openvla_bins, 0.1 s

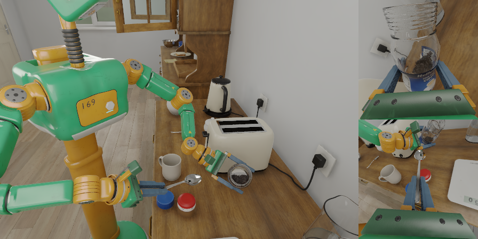R -52 205 615, 66 23 72, 40 71 -59, 10. L 231 212 724, 85 51 -10, -52 84 -14, 73. Camera 1419, 1 -87 -49

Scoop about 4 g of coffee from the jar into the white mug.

133 143 128 118 140 126 1 126 125 134 99 104 115 203
